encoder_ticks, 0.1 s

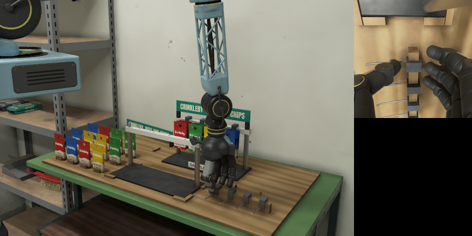R joints 11 66 1 106 13 4 -38, 646 -100 65, 7 1 -100, 97 24 7, 40, tips 0 -33 176, 30 31 178, 0 31 178, -30 30 178. Torso joints 871. Camera -186 -925 614, 60 75 -26, 78 -62 0
2171,2801,2055,3257,2201,2094,1615,40,0,-33,176,30,31,178,0,31,178,-30,30,178,871

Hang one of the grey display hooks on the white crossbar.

2172,2804,2056,3256,2200,2091,1615,40,0,-33,176,30,30,178,0,30,178,-30,31,178,871
